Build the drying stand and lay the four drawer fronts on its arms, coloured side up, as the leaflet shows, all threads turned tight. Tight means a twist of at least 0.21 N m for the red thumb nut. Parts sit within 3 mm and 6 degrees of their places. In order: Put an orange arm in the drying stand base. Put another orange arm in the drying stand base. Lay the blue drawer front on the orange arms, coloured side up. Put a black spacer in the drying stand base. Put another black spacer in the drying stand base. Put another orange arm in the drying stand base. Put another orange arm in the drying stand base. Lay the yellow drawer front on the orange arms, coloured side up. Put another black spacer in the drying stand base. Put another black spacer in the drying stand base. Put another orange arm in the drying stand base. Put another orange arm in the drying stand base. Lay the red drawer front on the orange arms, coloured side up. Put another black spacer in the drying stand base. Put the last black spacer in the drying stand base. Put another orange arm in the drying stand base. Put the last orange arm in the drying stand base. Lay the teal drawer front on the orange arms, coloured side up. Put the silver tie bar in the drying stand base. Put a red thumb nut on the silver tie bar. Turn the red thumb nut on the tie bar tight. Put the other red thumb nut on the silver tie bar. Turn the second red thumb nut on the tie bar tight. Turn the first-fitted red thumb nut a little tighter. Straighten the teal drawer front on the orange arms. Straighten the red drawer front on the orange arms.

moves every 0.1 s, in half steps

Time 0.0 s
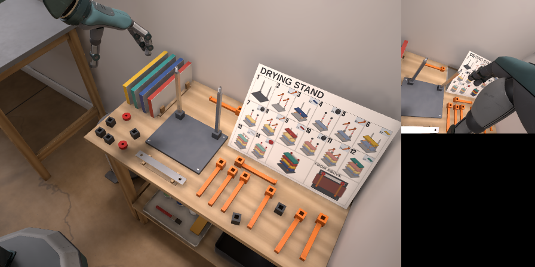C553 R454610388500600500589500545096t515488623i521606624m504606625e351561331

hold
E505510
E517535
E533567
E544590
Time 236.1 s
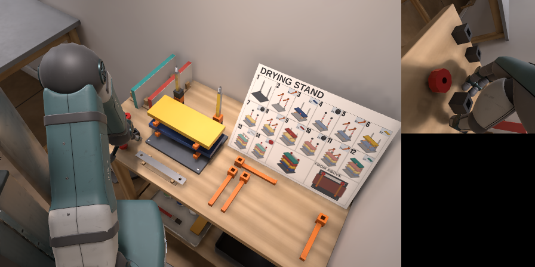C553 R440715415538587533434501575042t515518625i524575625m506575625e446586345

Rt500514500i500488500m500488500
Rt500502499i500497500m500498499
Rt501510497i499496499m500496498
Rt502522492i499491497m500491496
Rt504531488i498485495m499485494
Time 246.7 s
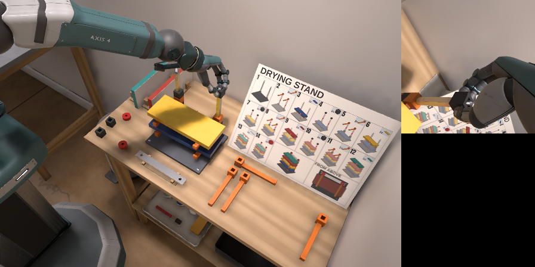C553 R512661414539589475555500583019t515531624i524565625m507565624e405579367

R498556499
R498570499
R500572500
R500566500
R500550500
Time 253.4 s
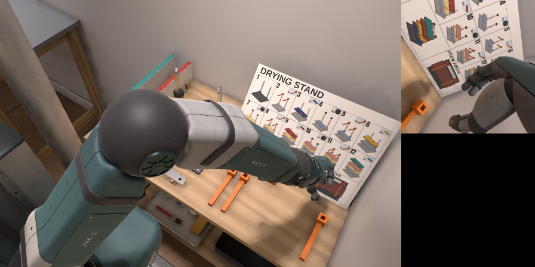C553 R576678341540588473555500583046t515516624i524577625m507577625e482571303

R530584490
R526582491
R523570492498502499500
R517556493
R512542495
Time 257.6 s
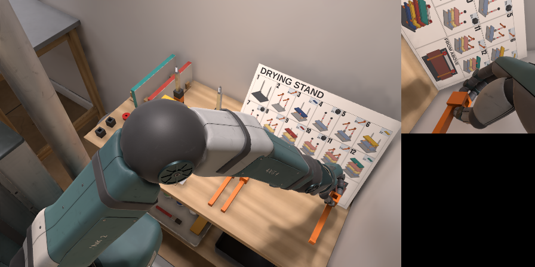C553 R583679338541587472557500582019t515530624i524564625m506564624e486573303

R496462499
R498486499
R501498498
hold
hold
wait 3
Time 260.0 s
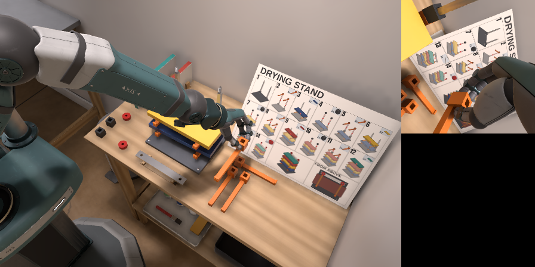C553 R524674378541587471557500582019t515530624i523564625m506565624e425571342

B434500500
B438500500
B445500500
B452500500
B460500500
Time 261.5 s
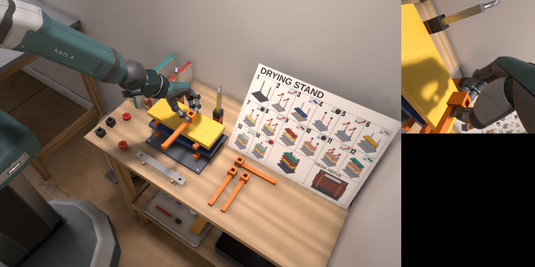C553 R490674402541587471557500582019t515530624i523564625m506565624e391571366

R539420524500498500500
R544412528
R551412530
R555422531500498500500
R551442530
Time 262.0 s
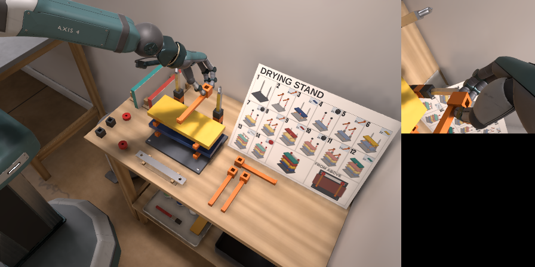C553 R502653408541587472556500583019t515530624i523564625m506565624e392572367

R544462526
R535480521
R528496517
R515510511
R505520504
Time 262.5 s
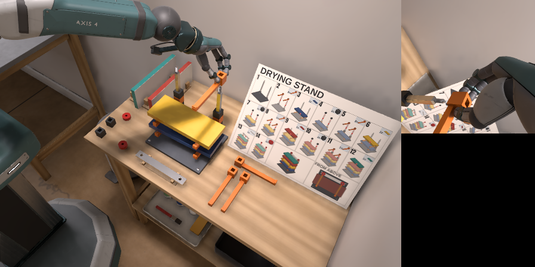C553 R512647414541587472556500583019t514530624i523564625m506565624e398578370

R500522500
R500522500
R500524500
R500526500
R498528499
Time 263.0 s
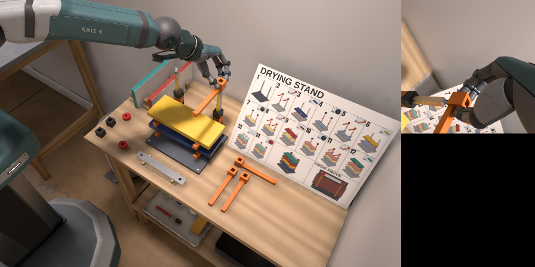C553 R512654414541587472556500583019t514530624i523564625m506565624e399580370

R500530500
R500532500
R500532500
R500538500
R500546500
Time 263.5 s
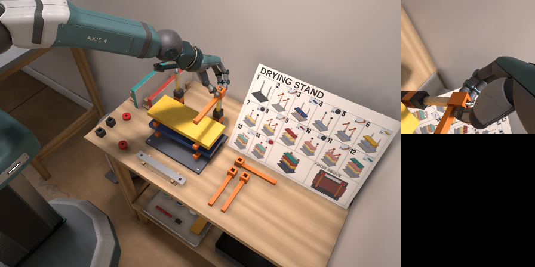C553 R512661414541587472556500583019t514530624i523564625m506564624e401582371

R500554500
R500556500
R500550500
R500538500
R500528500t503527489m500488495
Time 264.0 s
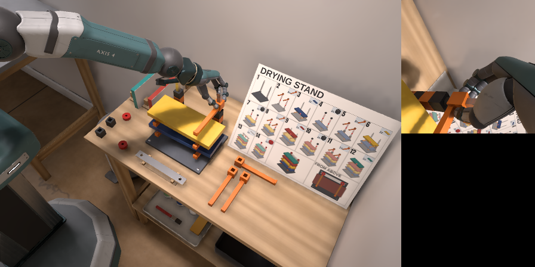C553 R512675414541587472556500583019t514530624i523564625m506564624e405587373

R500520500
hold
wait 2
Rt501514496i499493498m499494498
Rt500501500i500500501m500499500
Rt500498500i500502500m500502500
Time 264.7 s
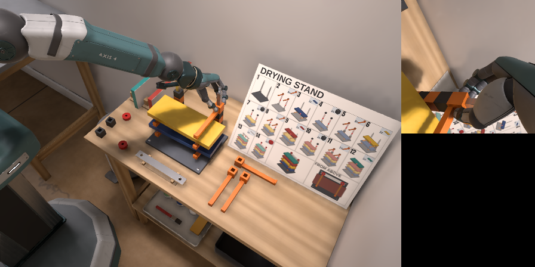C553 R512677414541587472556500583022t514528624i524565626m507565625e405588373

R500502500t500496500i500504500m500504500
Rt500493500i500507500m500507500
Rt501492500
Rt501493500i500503500m500503501
Rt502495501
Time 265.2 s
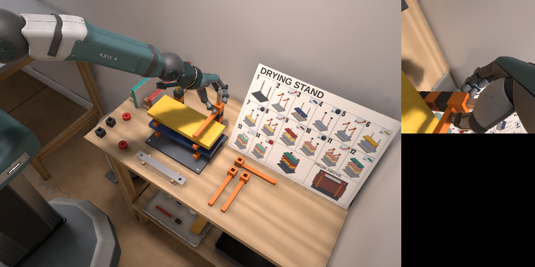C553 R512677414541587472556500583037t514520624i524572625m507572625e405588373

R498494501
R492484506500498500500
R487474509t501501500
R483466509500498500500t500503500
R471466506500498500500
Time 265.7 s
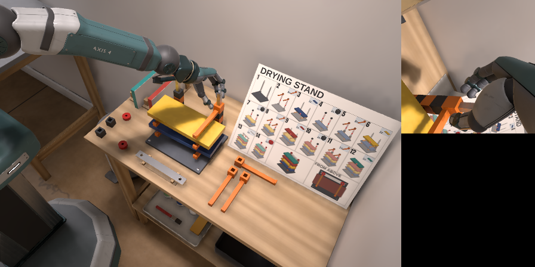C553 R510673416542587473555500584038t516519625i524572625m507572625e403585373

R458466500500498500500
R441476488
R425490477501500502500
R417500471
R418502469
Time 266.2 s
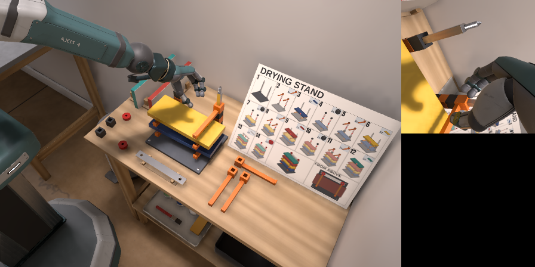C553 R492668412541587474554500584036t516521625i524572625m507572625e392573369

R426504469501500502500
R437504474
R455502482
R480500490
hold
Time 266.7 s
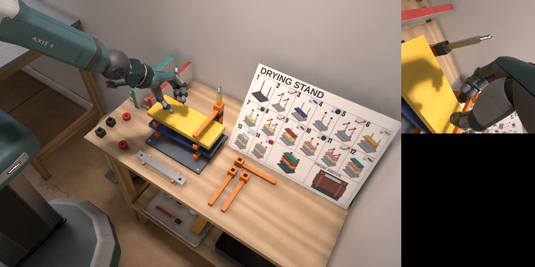C553 R480669407541588474554500584036t516521625i524572625m507572625e383566365

hold
R500500500
B503500500
B512500500
B525500500
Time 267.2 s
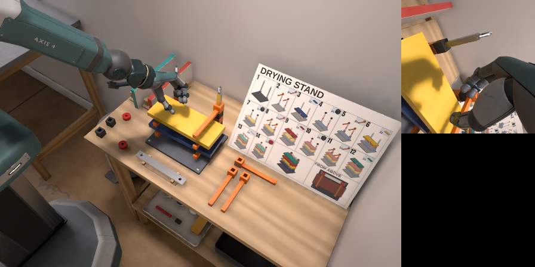C553 R482669405541588474554500584036t516521625i524572625m507572625e385566364

B539500500
B550500500
B559500500
B564500500
B566500500
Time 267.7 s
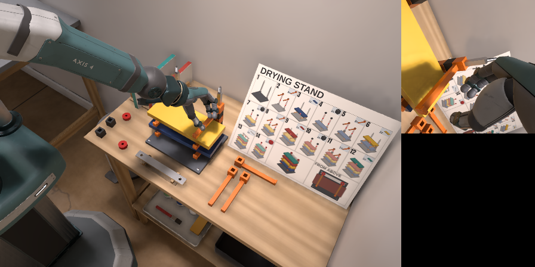C553 R506669389541588474554500584036t516521625i524572625m507572625e406566349

B565500500
B561500500
B554500500
B545500500
R498500501500500500500 B533500500
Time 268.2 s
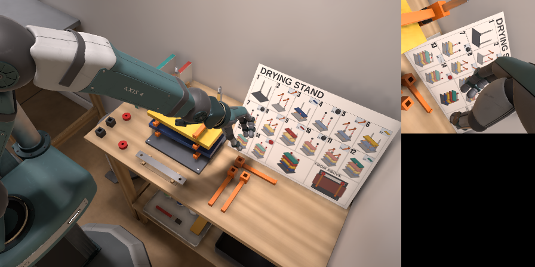C553 R529669373540588474554500584036t516521625i524572625m507572625e431566333

B520500500
hold
hold
R498498499
hold
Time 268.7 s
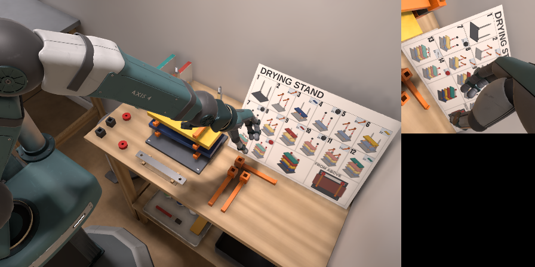C553 R531669372540588474554500584036t516521625i524572625m507572625e435566330

hold
hold
R499528502
R499560504
R498586506501502502500
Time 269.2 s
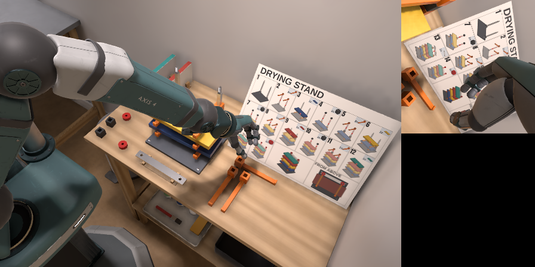C553 R531677372540588474554500584036t516521625i524572625m507572625e438568331

R498596506
R498592506501502502500
R498582506
R499564504
R497546503
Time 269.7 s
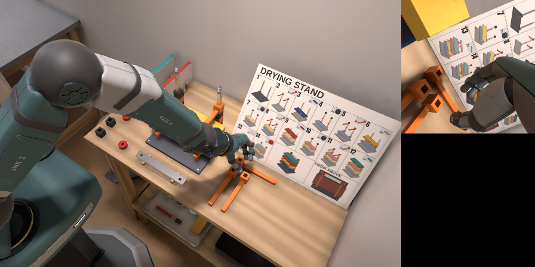C553 R531697373538589475555500584036t516521625i524572625m507572625e449579337

R499526502
hold
hold
hold
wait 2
R498498501
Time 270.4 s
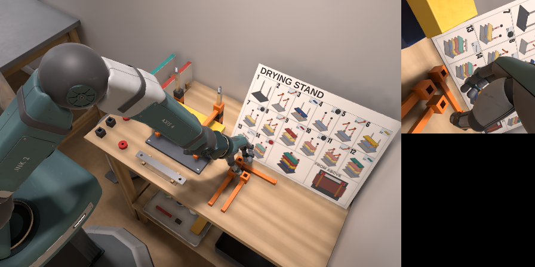C553 R531700373538589475555500584036t516521625i524572625m507572625e450581338

hold
hold
hold
R502524501502500501500
R503546503
R506556502
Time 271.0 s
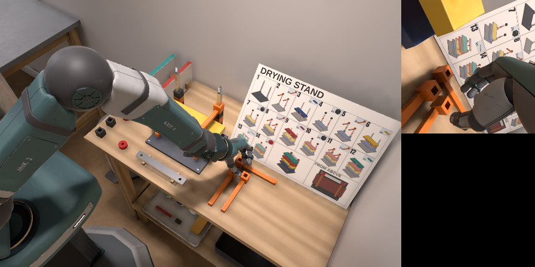C553 R531704374538589475555500583036t516521625i524572625m507572625e452584339

R509546498500502500500
R507536496
R508528494500502500500
R508522494
R506516495
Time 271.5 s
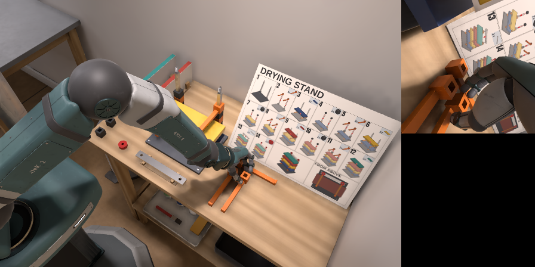C553 R533713373537589475556500583036t516521625i524572625m507572625e457590340

hold
hold
R500502500t500507500i500494500m499494500
Rt500504500i500498500m499498500
Rt501514497i499494499m499494498
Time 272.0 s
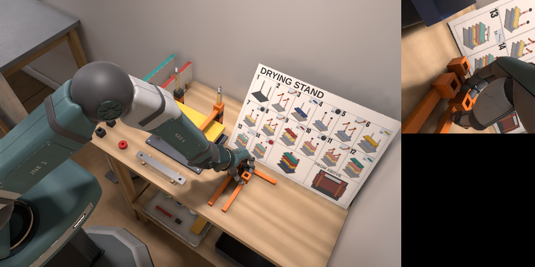C553 R533715372537589474556500583030t514524625i524569625m506569626e458591340

Rt503525492i499489497m500489496
Rt504531488i498485495m500485494
R500490500t503523491i499488496m500488495
R500480500t502517495i499490498m499490497
R500470500
